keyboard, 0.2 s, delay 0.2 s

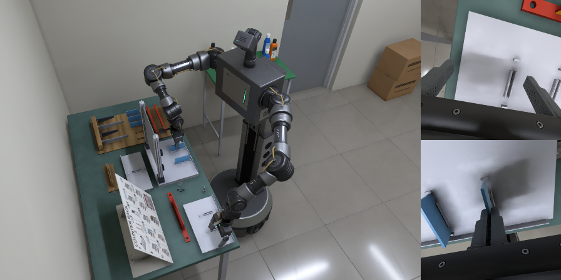R -162 1506 1418, 0 100 0, -37 0 93, 3. L 70 1521 836, -29 96 -3, -37 -8 93, 110. Base. Camera 2428, 2 72 70, 100 -3 0

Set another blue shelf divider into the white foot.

R> f5 x3
